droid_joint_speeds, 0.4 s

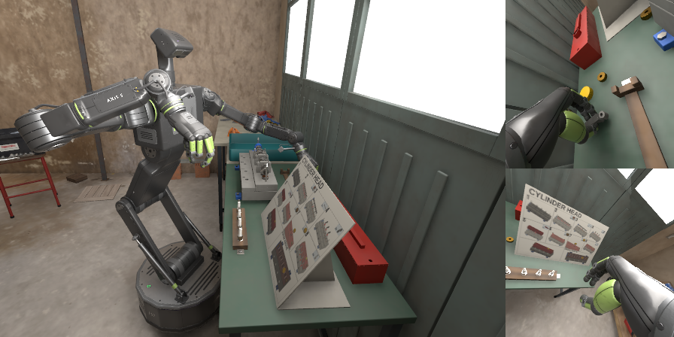R joints 102 80 -75 125 81 -84 44, 413 -325 1135, -1 0 -100, 100 1 -1, 25, tips 15 27 124, 24 67 126, 6 67 125, -10 40 66, -21 39 60. L joints 48 46 -51 75 68 -49 -26, 602 295 849, 14 11 -98, -76 64 -3, 9, tips 15 -33 124, 24 -58 125, 6 -57 125, -10 -40 64, -21 -39 58. Torso joints 447. Base. Camera 822 -855 1403, -38 83 -40, 90 43 3

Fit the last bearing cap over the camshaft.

[0.00, 0.00, 0.00, 0.00, 0.00, 0.00, 0.00, 0.74, 0.000, 0.000, 0.000, 0.000, 0.000, 0.000, 0.000, 0.000, 0.000, 0.000, 0.000, 0.000, 0.000, 0.000, 0.000, 0.21, 0.14, 0.10, 0.24, 0.33, -0.39, -0.26, 1.00, 0.000, 0.000, 0.000, -0.001, 0.007, -0.004, 0.001, 0.006, -0.002, 0.000, 0.000, -0.005, 0.000, -0.003, -0.004, 0.000, 0.000, 0.000, 0.000]
